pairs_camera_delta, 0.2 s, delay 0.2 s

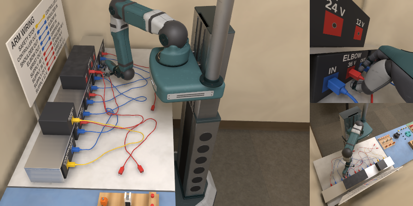R -320 -185 1678, -67 39 63, -21 -92 34, 17, tips 15 24 124, 15 70 126, 7 43 72. Base. Camera 1814, 1 -75 -66

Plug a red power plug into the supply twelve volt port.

position x=+34 y=-35 z=-32 rotation rx=-0.1 ry=+2.0 rz=+1.8 grip=-1 thumb thumb_x=+0 thumb_y=+0 thumb_z=+0 index index_x=+0 index_y=+0 index_z=+0 middle middle_x=+0 middle_y=+0 middle_z=+1 | base forward=+0 left=+0 turn_left=+0.0
